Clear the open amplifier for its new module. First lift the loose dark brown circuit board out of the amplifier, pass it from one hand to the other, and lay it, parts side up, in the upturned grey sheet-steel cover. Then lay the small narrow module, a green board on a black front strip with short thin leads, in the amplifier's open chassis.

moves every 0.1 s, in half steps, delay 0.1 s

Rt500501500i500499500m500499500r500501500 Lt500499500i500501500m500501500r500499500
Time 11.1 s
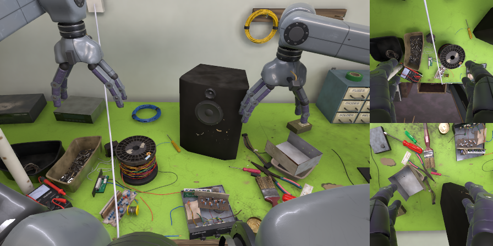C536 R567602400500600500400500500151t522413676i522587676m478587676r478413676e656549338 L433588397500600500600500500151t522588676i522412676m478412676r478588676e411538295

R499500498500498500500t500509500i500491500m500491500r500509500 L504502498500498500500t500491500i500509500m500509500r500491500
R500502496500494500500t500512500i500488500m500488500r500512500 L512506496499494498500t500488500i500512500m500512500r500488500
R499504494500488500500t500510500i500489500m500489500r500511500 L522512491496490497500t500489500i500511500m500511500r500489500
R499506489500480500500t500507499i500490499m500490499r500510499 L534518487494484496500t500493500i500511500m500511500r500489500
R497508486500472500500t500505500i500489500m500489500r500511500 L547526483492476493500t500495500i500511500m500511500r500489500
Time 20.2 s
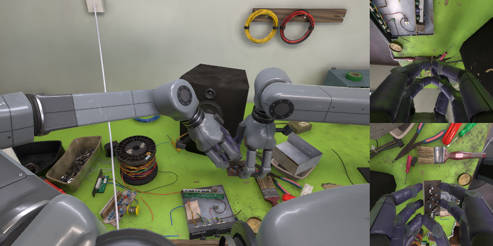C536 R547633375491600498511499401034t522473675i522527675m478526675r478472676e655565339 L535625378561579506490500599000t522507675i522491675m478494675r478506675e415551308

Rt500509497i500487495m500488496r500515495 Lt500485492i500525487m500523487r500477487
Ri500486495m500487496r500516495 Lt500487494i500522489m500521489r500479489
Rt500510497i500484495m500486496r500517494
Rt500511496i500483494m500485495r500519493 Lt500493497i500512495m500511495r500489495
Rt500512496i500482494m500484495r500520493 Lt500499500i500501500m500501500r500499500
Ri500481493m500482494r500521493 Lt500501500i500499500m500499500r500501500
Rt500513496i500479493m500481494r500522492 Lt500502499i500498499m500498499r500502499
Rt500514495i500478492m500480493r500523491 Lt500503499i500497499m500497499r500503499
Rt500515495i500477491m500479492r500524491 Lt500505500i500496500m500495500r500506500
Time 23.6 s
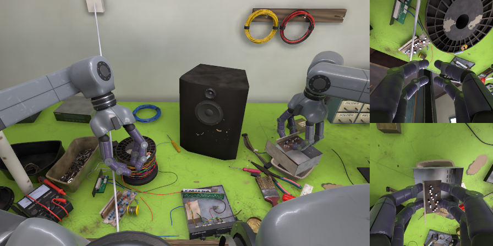C536 R596632407498600506547506412032t522475674i522527675m478526675r478474675e672562325 L458625367524593472587492549011t522515676i522485676m478485676r478516676e406554286

R514498511502496499500 L426506491506536508500
R507498505 L426508491506536508500
L425508489507536510500
L424512487505536511500
L425522489505534509500
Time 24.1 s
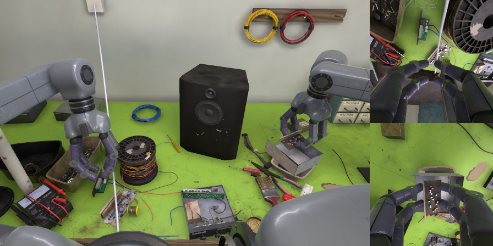C536 R598632409498600506549507413032t522475674i522527675m478526675r478474675e672562324 L437627364508596473599497517011t522515676i522485676m478485676r478516676e405556279

L442540492504526507500
L469556496
L491556500501504502500
L500540500
R500500500 L502520499
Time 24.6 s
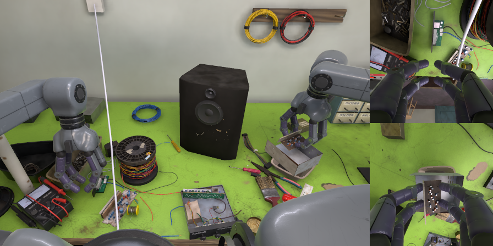C536 R598632409498600506549507413032t522475674i522527675m478526675r478474675e672562324 L429640363502596473600499504011t522515676i522485676m478485676r478516676e404558278

L502508499
hold
hold
hold
R501504502497500499500 L500502500
R501508502 L501508502
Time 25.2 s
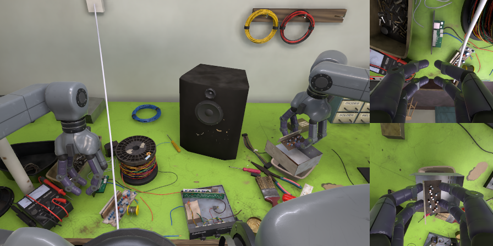C536 R598632409498600506549506413032t522475674i522527675m478526675r478474675e672562325 L429641363502597474600499505011t522515676i522485676m478485676r478516676e404558278

R501510502 L499512503501502502500
R501510502497502499500 L499510503
R501510502 L501510502
R503510501500500500500 L501510502
R503510501 L501512502500502500500
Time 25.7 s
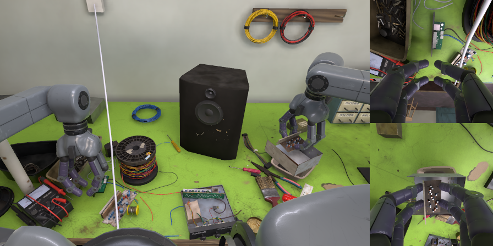C536 R598635409499600504548504412032t522475674i522527675m478526675r478474675e671563326 L429644363501597474600500504011t522515676i522485676m478485676r478516676e405558279

R503510501 L501510502
R503510501499500498500 L499510503
R503510501497500499500 L499510503
R500510500497500499500 L498512501
R498512501496500497500i500454475m500456477 L500510500
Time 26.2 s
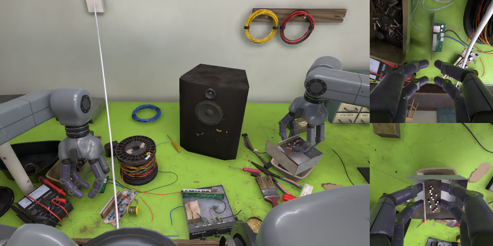C536 R599638410499600503548503412032t522475674i522527675m478526675r478474675e670564326 L429647364501597474600500503011t522515676i522485676m478485676r478516676e405558281

R497512499 L500510500
R500510500 L501512502e499494503
R502510499498500501500 L500512500e499496503
R500510500 L502510499e500498500
R500512500499500498500 L500510500e500500500
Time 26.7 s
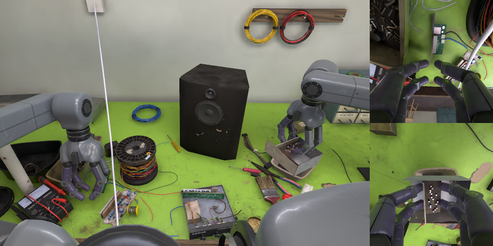C536 R598641409500600501548501412032t522475674i522526675m478526675r478474675e669565327 L429650364501597474600500503011t522515676i522485676m478485676r478516676e405558282

R500510500 L500510500500502500500e500500500
R500510500 L500512500e500500500
R500510500 L500510500e500500500
R499510498498500501500 L501510502e500500500
R499512498 L500510500e500500500
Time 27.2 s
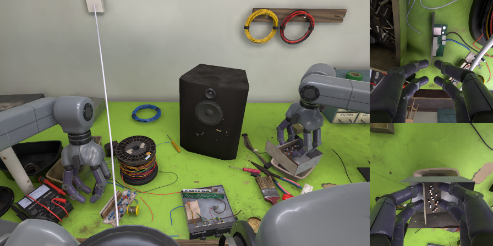C536 R598644410501600500548500412032t522475674i522526675m478526675r478474675e668566328 L429653364501597474600500502011t522515676i522485676m478485676r478516676e405558283

R500512500 L500508500e500500500
R500512500 Le498500501
R500510500
R500510500
R500510500
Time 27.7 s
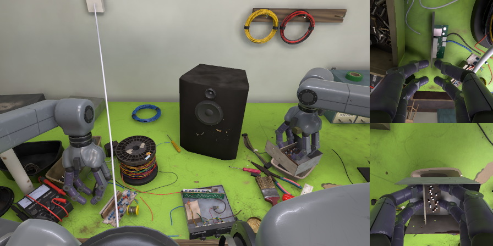C536 R598647410501600500548499412032t522475674i522526675m478526675r478474675e668567328 L429654364501597474600500502011t522515676i522485676m478485676r478516676e405558283

R500498500
hold
hold
hold
hold
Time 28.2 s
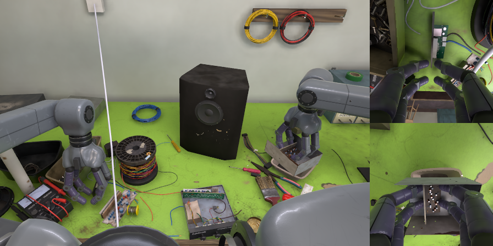C536 R598647410501600500548499412032t522475674i522526675m478526675r478474675e668567328 L429654364501597474600500502011t522515676i522485676m478485676r478516676e405558283

hold
R500500500t500523490i500462481m500464483r500536483 Lt500497500i500503500m500503500r500497500
Rt500509497i500484495m500485495r500515495 Lt500495500i500504500m500504500r500495500
Rt500499500i500501500m500501500r500499500 Li500505500m500504500r500495500
Rt500498500i500502500m500502500r500498500 Lt500495500i500505500m500505500r500495500
Rt500497500i500503500m500503500r500498500 Lt500495500i500505500m500505500r500495500
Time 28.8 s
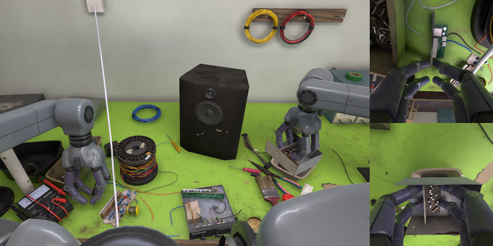C536 R598647410501600500548500412036t522473675i522528675m478527675r478472675e668567328 L429654364501597474600500502002t522510676i522489676m478488676r478511676e405558283

Rt500497500i500503500m500503500r500497500 Lt501500500i500500499m500505500r500495500
Rt500495500i500505500m500505500r500495500 Lt501495497i500508496m500507497r500493497
Rt500495501m500505501r500495501 Lt500482490i500527486m500524486r500475486
Lt500471482i500541473m500539473r500461472
Rt500498501i500502501 Lt500468479i500545468m500543468r500457467
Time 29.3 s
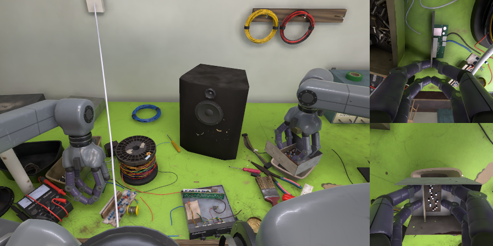C536 R598647410501600500548500412048t522467675i522534675m478533676r478467676e668567328 L429654364501597474600500502000t522508675i522492675m478493675r478506675e405558283

Rm500501500r500499500 L500498500t500468480i500544469m500542469r500458468
R502492499 L500490500r500458469
R502484499m500501500 L500478500
R500474500 L500460500503502501500t500469481
R499468498 L501446497
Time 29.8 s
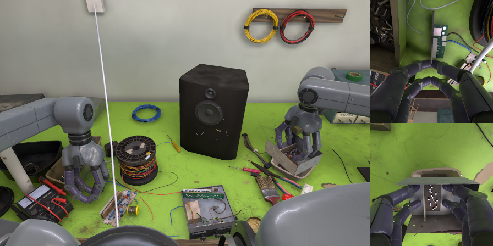C536 R598645410501600500548500412051t522465676i522535676m478535676r478465676e668566328 L429651364500597474600500502000t522507675i522492675m478494674r478506674e405558281

R499458498 L499436494504498500500
R500450500 L496434488504494500500
R502436495 L493430481507488501500
R504424487 L494428474509482500500
R509426478499500498500e513470486 L502436472509476500500e497508468
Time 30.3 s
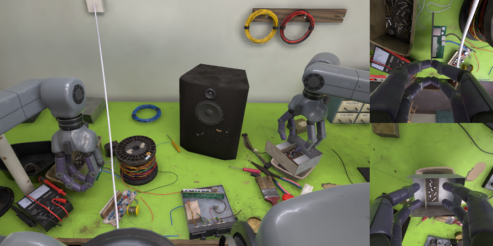C536 R598631409501600500548500412051t522465676i522535676m478535676r478465676e670562327 L428633361501598480600500508000t522507675i522492675m478494674r478506674e403559269

R512438471 L511450474507472501500e500512455
R511460477 L525466478504470500500e500514464
R506478486 L534476483502468499500
R502488495 L545486486500466500500
L550494488497464499500
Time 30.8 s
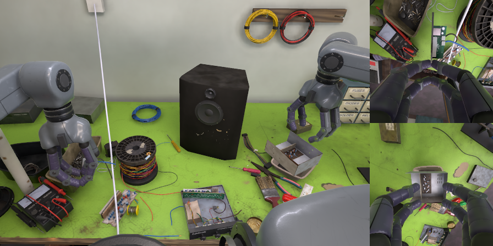C536 R601619403501600500548500413051t522465676i522535676m478535676r478465676e673558323 L434622356505599487594500535000t522507675i522492675m478494674r478506674e403562261

L553496489497464499500
L553496489499464498500
L554496488499464498500
L552496487499462498500
L553494489499464498500
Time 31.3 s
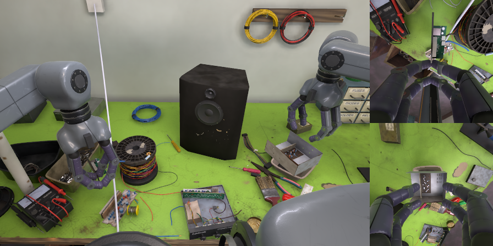C536 R601619403501600500548499412051t522465676i522535676m478535676r478465676e673558324 L448621352510599488576500565000t522507675i522492675m478494674r478506674e403561261

L557494489499464498500
L562498489499464498500
L569500490498464496500
L581502492498464496500
L595506497498466496500
